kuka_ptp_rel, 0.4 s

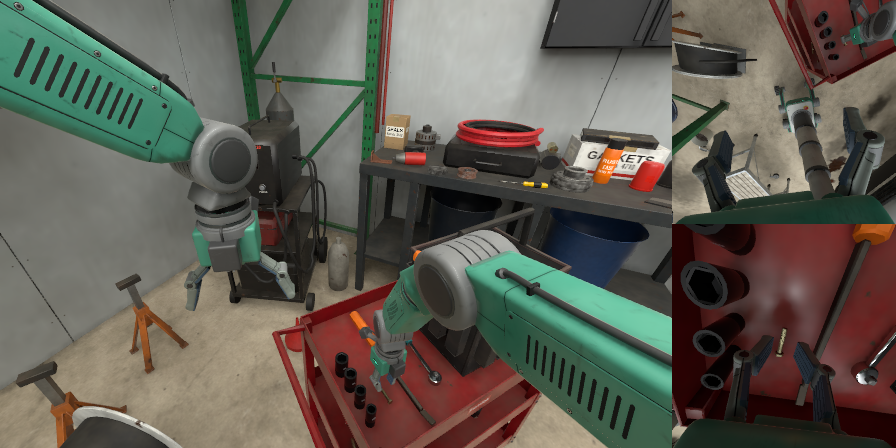R joints 85 -11 -7 59 14 -26 -18, 559 -220 773, 0 0 -100, 29 -96 0, 29. L joints 141 0 37 99 -29 -52 50, 469 63 1203, 0 0 -100, 0 -100 0, 116. Torso joints 488. Base. Head -10 30. Camera 135 -16 1516, 85 -15 -50, -17 -98 0

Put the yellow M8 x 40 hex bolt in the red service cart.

R: PTP_REL {A1 13.37, A2 -0.91, A3 2.24, A4 15.89, A5 2.51, A6 2.73, A7 -3.09}
R: GRIP(45.8)
L: PTP_REL {A1 -0.08, A2 -0.04, A3 -0.05, A4 0.03, A5 -0.04, A6 0.12, A7 0.02}
SET_torso({t1 1.0})
